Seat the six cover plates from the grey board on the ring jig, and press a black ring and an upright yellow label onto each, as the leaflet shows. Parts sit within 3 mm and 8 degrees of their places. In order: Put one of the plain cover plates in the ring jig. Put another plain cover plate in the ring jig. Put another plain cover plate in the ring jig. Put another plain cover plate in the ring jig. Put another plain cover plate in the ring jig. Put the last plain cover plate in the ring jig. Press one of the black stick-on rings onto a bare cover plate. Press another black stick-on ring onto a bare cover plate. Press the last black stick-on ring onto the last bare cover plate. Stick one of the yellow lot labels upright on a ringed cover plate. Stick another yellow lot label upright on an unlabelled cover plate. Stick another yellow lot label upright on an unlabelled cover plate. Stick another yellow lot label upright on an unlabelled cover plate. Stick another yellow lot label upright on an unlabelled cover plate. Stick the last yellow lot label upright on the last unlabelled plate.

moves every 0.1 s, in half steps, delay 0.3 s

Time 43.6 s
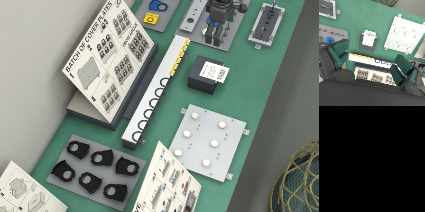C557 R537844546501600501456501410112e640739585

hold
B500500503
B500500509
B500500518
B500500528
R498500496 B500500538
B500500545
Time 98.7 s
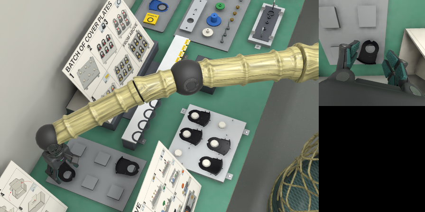C557 R395914450501600500433500425073e506831487

hold
hold
hold
R502508504
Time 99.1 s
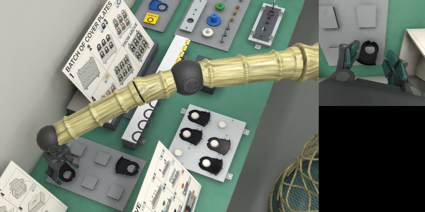C557 R395914449500600500434500425073e506831487

R505518510500502500500
R505524510
R502524504
R501524498
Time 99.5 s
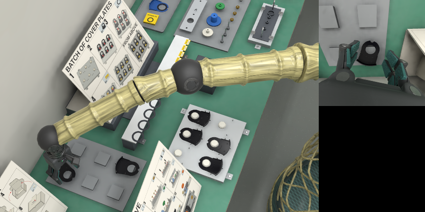C557 R395916450500600500433500425073e506831488

R501522498
hold
hold
R501498498500500500481
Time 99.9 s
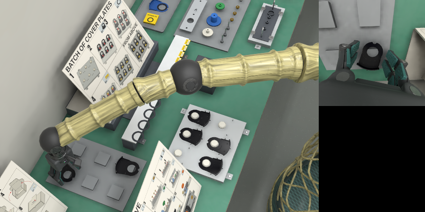C557 R395921451500600500433500426073e506832489

hold
hold
hold
hold
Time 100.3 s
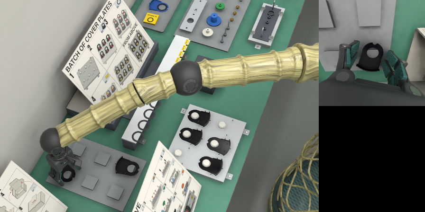C557 R395922451500600500433500426067e506834488

R503500499500500500494
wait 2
R500500500
hold
R500496500
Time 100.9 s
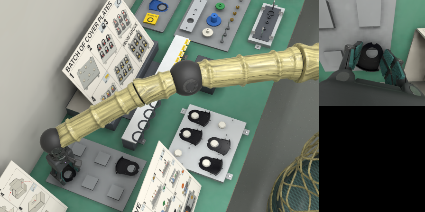C557 R395922451500600500433500426059e506833488

R501476498
R501450498
R503426499
R508416503502496501500
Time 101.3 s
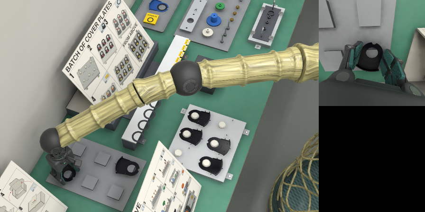C557 R395922451501600500433500426059e506834488

R525430513502476501500e510420544
R545452526500454500500e513406570
R564476541498432499500e519404590
R578492545500418500500e523412602
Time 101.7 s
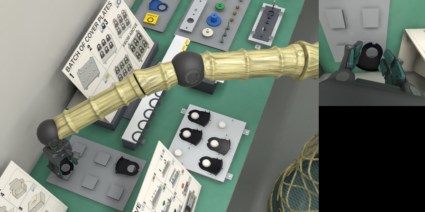C557 R396907452500600501436500424059e507824490

R589498550500408500500e526426611
R595498555501402498500e529442615
R598500555501400498500e529458618
R598500550501400498500e532470615
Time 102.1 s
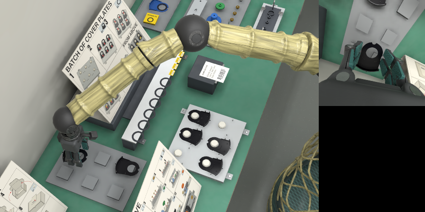C557 R411903460499600500484500401059e511803509

R601500543501398498500e533480609
R602500534501398498500e532490603
R604500523503398499500e531496593
R605502514503400499500e529504585
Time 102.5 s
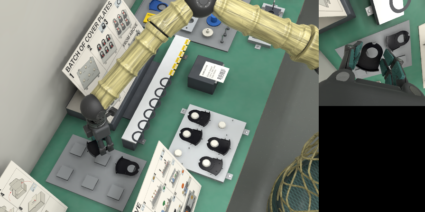C557 R432903472499600500557500418059e518792534

R607502504501398498500
R609500496501398498500
R611500490501398498500e520514555
R611502482501398498500e515516547
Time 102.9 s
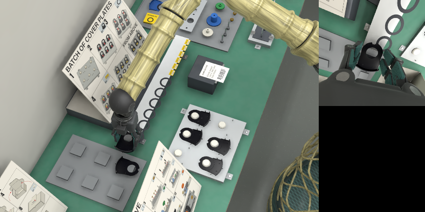C557 R455903476499600500598501480059e525791555

R610504480501400498500e513516536
R608504479501400498500e510514530
R592522482501416498500e500516514
R565546487500440500500e490518501
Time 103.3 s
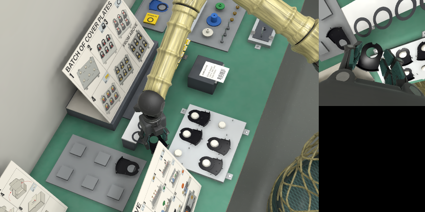C557 R479903473499600500584501555059e530793568

R535556494500468500500e485520490
R511550498e486518489
R503534499
R500516500500500500500
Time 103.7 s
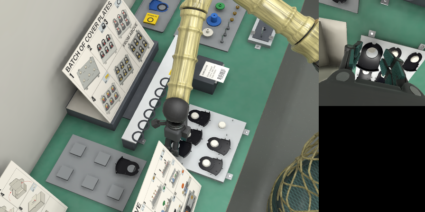C557 R497910469499600500542500591059e530796571

hold
hold
R501500498
hold
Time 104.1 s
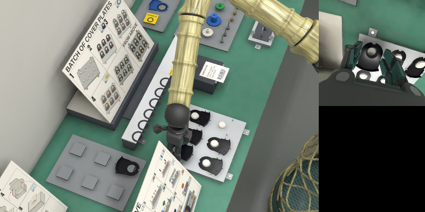C557 R497916469500600500540500592059e528798569

hold
hold
R504514498
R507528497
R504530498
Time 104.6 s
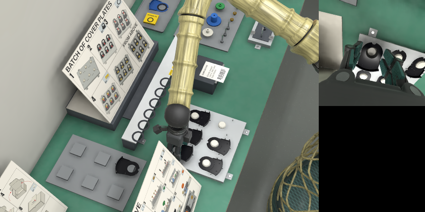C557 R497916469500600500540500592059e528798569

R501524498
R503514499
R503504499500500500514
hold
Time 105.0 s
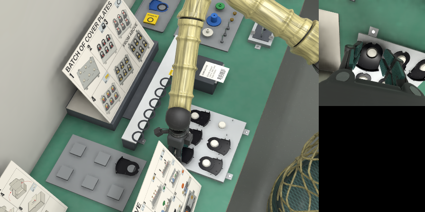C557 R498921469500600500540500592059e526799567

hold
hold
hold
hold
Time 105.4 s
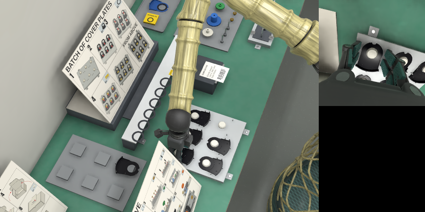C557 R498923469500600500540500592073e526799566

R500482500
R500464500e511496516
R501444498e516492524
R501434498
R500442500
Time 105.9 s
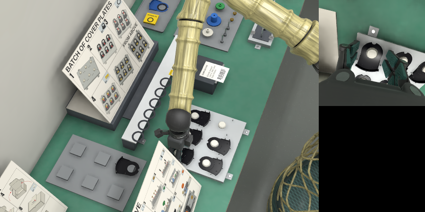C557 R498921469500600500540500592073e526799567

R503460499
R501480498
R498492499
hold
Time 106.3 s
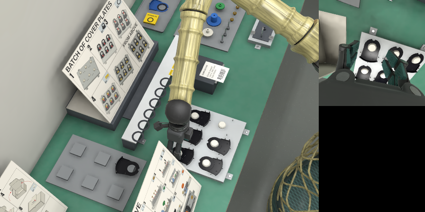C557 R498909469500600500540500591073e530796571

hold
hold
R500500496500498500500
R501500491 B499500498
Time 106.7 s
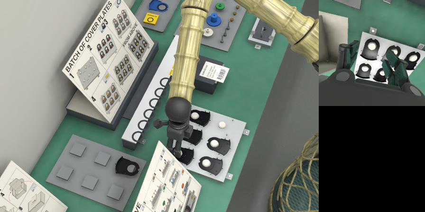C557 R498906469500600500540500591073e531795572

B499500496
R499498494 B499500495
R498498489500498500500 B499500493
R498500485 B498500491
R498500480500498500500 B497500490
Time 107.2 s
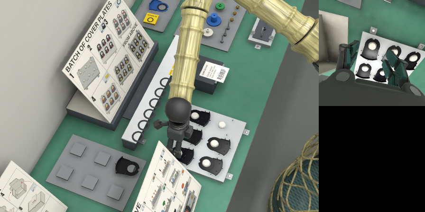C557 R498906469500600500540500592073e531795571

R499498476500496500500 B497500489
R498498470500496500500 B497500487
R494498468500496500500 B497500485
R495498466500496500500e485498472 B497500484
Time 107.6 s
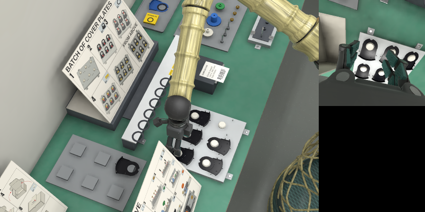C557 R498907471500600500541500591073e533793572

R497500460500494500500 B496500483
R496500455499494502500 B496500482
R495498452499494502500 B496500481
R494498449498492499500 B495500481
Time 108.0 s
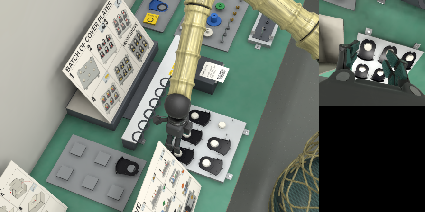C557 R498906473500600501542499591073e535792572

R495500447498492499500 B495500480
R492498445500492500500 B495500478
R493500444500492500500e479498451 B495500477
R493498441499492502500e478502453 B495500477
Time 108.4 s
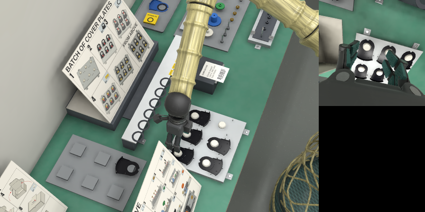C557 R498906474500600500542500591073e538790571

R494500439499492502500e478500448 B495500477
R493500436500490500500e478500446 B494500476
R494500435500490500500 B494500476
R494496435499490502500 B494500476
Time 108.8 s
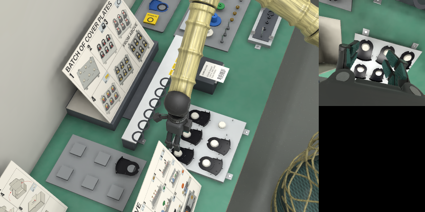C557 R498906475500600500543500590073e541789570

R492498434500490500500 B494500475
R492500434500492500500 B494500475
R492500434499492502500e477508450 B495500476
R493500432497490501500 B495500476
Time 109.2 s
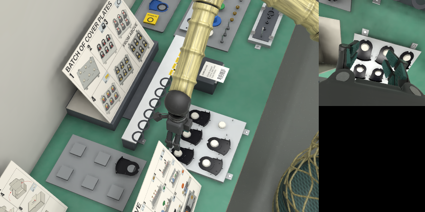C557 R498906476500600500543500590073e545789569

R492500431498490499500 B494500476
R492500434500490500500 B494500477
R495498433500490500500 B495500477
R494498435499490502500e482508450 B495500477
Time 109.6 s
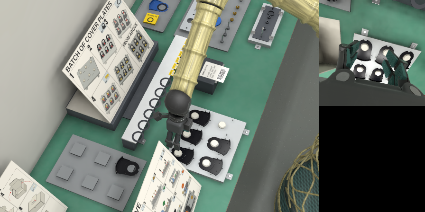C557 R498906476500600500543500590073e549790568

R492500438499492502500e482510453 B495500478
R494500439500492500500e482510453 B495500479
R495498437500490500500 B495500480
R495500440500492500500 B496500481
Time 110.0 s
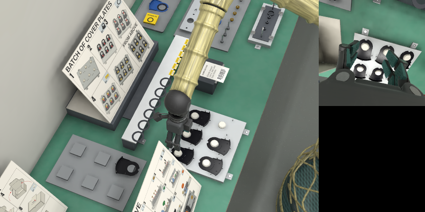C557 R498906475500600500543500590073e553791566

R495498445499492502500 B496500482
R495500447499492502500 B496500484
R496500450500492500500e485512464 B496500485
R497500453500494500500 B497500486
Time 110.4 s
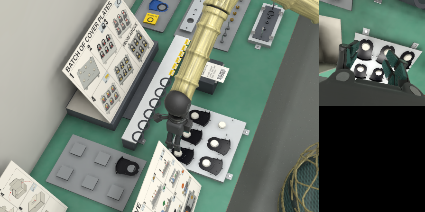C557 R498906474500600500543499590074e556793564

R496502457500494500500 B497500487
R497500463500494500500 B497500488
R499498464 B498500490
R497498467499496502500 B498500491
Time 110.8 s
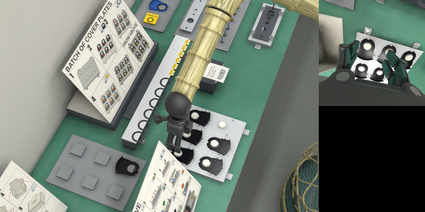C557 R498906473500600500542500591073e558795562

R498502470 B498500493
R502500475500496500500 B499500494
R499498478500496500500 B499500496
R499500483
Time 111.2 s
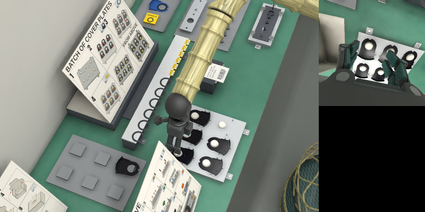C557 R498906472500600500542500591073e560795560

R501500487500498500500e496508495
R500498488
hold
R500500496
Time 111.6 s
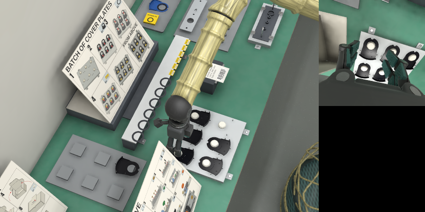C557 R498907469500600500541500591073e561796558

hold
hold
hold
R482498510
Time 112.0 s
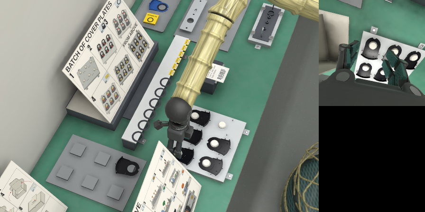C557 R498906468500600500540500592073e560797557

R459496519500498500500
R432494533500496500500
R412492539500494500500e486536503
R403490531e482544491
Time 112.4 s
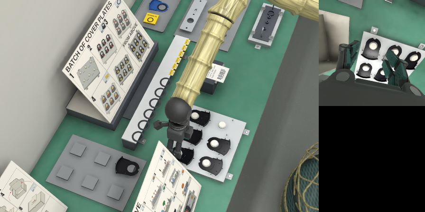C557 R497906468500600500540500592073e560797557

R405492511499496502500
R411490479499494502500
R420490451501494503500
R429492425501494503500
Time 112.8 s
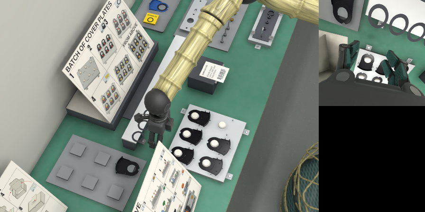C557 R479905476501600500537500593073e557804557

R438500411501494503500
R454524426
R472546451501498503500
R485550479e491548469
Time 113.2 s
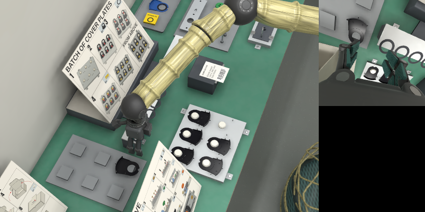C557 R461903467501600500533500594073e552814540

R495540492
R499526497
R501512498500500500500
hold
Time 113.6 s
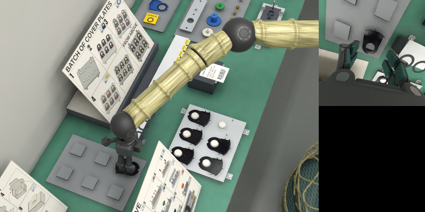C557 R454910456500600500531500595073e550826524

hold
hold
hold
hold
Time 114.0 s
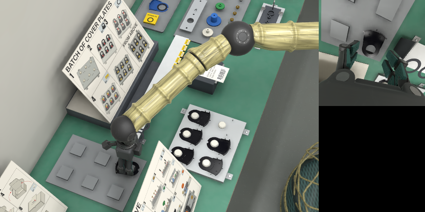C557 R454914456500600500531500595073e549828523

hold
hold
hold
R502500501
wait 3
R502518497500498500500
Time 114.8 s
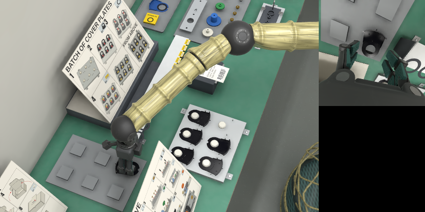C557 R454914456500600500531500595073e549828524

R503538495
R502544494
R499534497
R502518501
